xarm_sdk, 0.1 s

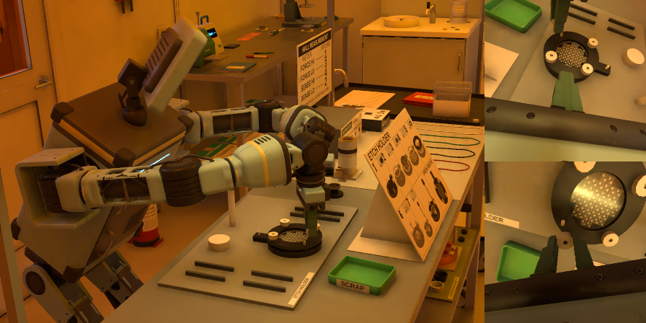R 629 -15 80, 1 0 -100, -54 84 0, 23. L 570 130 108, 14 -81 -57, -99 -17 0, 0. Base. Camera 1175 -1488 832, -42 84 -34, 90 43 -5
right.set_servo_cartesian([628.7, -14.7, 79.7, -179.9, 0.3, -147.2])
right.set_gripper_position(179)
left.set_servo_cartesian([569.6, 129.6, 107.7, 180.0, -55.2, -80.3])
left.set_gripper_position(0)
base.move(0.0, 0.0, 0.0)

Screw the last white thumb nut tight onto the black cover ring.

right.set_servo_cartesian([625.2, -17.2, 78.3, -179.8, 0.3, -147.3])
right.set_gripper_position(142)
left.set_servo_cartesian([569.6, 129.6, 107.5, 179.9, -55.1, -80.3])
base.move(-0.2, -0.1, 0.0)
